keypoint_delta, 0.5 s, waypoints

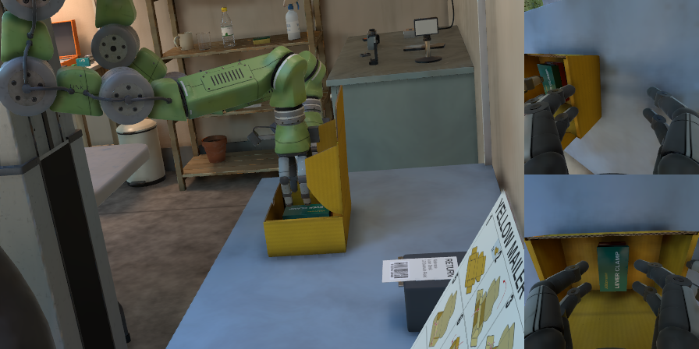R 10 507 1433, 1 100 0, 16 0 99, 64, tips 18 -40 146, 18 40 146, -18 40 146, -18 -40 146. L 42 538 1608, -7 89 -46, 15 46 87, 103, tips 18 58 147, 18 -60 146, -18 -60 146, -18 58 147. Base. Camera 594, -4 30 95, 99 13 0

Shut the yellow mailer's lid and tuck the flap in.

R496479499498500495500501504t500500500i500501500m500501500r500500500 L497507495497493498503516521t500500500i500518503m500516502r500500500 B500500500
